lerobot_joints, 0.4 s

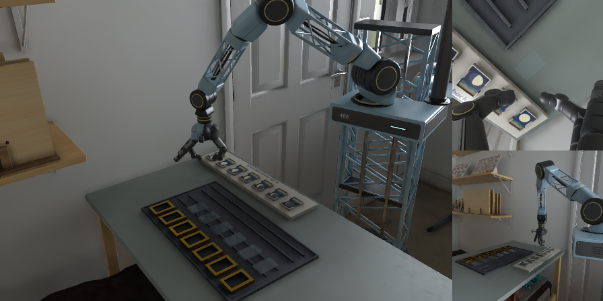R joints 32 51 -27 104 36 34 -20, 461 -518 64, -2 -1 -100, 49 -87 0, 43, tips 0 -34 158, 30 124 157, 0 32 160, -30 124 157. Torso joints 576. Base. Camera 1634 594 882, -68 -59 -43, -64 77 -3
{"j1.pos": 31.5, "j2.pos": 50.8, "j3.pos": -26.9, "j4.pos": 104.0, "j5.pos": 36.1, "j6.pos": 34.1, "j7.pos": -19.8, "grip.pos": 28, "thumb_x.pos": 0.0, "thumb_y.pos": -34.1, "thumb_z.pos": 157.7, "index_x.pos": 30.3, "index_y.pos": 124.3, "index_z.pos": 157.4, "middle_x.pos": 0.0, "middle_y.pos": 31.8, "middle_z.pos": 160.3, "ring_x.pos": -30.3, "ring_y.pos": 124.1, "ring_z.pos": 157.4, "t1.pos": 576.4, "forward.pos": 0.0, "left.pos": 0.0, "turn_left.pos": 0.0}

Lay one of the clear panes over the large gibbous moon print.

{"j1.pos": 25.5, "j2.pos": 54.2, "j3.pos": -33.5, "j4.pos": 102.4, "j5.pos": 45.6, "j6.pos": 38.8, "j7.pos": 6.2, "grip.pos": 28, "thumb_x.pos": 0.0, "thumb_y.pos": -34.3, "thumb_z.pos": 157.6, "index_x.pos": 30.3, "index_y.pos": 124.7, "index_z.pos": 157.2, "middle_x.pos": 0.0, "middle_y.pos": 31.9, "middle_z.pos": 160.2, "ring_x.pos": -30.3, "ring_y.pos": 124.4, "ring_z.pos": 157.1, "t1.pos": 576.7, "forward.pos": 0.0, "left.pos": 0.0, "turn_left.pos": 0.0}
